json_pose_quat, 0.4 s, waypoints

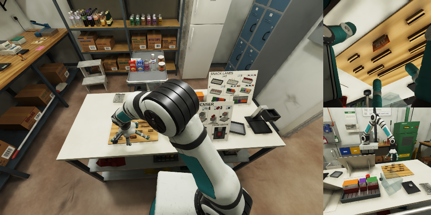R 410 424 112, 16 2 -99, 98 14 16, 109, tips 0 -62 147, 111 -36 130, 36 51 147, -37 51 147, -112 -36 129. Base. Camera 19 195 854, 65 4 -76, 7 -100 0
{"arm": {"position": [0.410, 0.424, 0.112], "rotation": [0.053, 0.653, 0.753, 0.062], "gripper": 0.109, "thumb": [0.000, -0.062, 0.147], "index": [0.111, -0.036, 0.130], "middle": [0.036, 0.051, 0.147], "ring": [-0.037, 0.051, 0.147], "little": [-0.112, -0.036, 0.129]}, "base": [0.000, 0.000, 0.000]}

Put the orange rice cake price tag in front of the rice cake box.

{"arm": {"position": [0.395, 0.421, 0.093], "rotation": [0.051, 0.653, 0.754, 0.061], "thumb": [0.000, -0.063, 0.147], "index": [0.113, -0.037, 0.129], "middle": [0.036, 0.050, 0.147], "little": [-0.113, -0.036, 0.129]}, "base": [0.000, 0.000, 0.001]}
